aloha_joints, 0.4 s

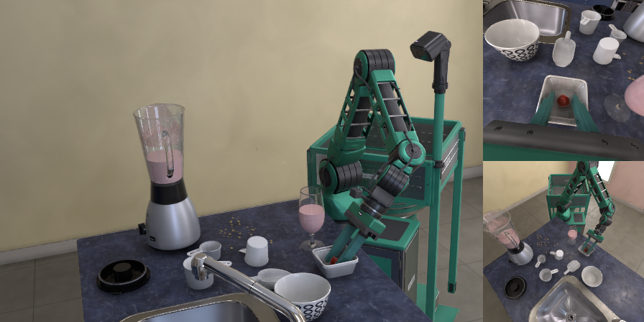R joints -56 21 -15 116 43 34 -120, 772 119 24, 44 -45 -78, -71 -71 0, 44. Camera 2224 701 932, -80 -47 -36, -49 87 -6
[-0.985, 0.359, -0.254, 2.018, 0.748, 0.587, -2.091, 0.34]

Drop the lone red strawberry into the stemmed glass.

[-0.984, 0.359, -0.254, 2.019, 0.747, 0.586, -2.090, 0.31]
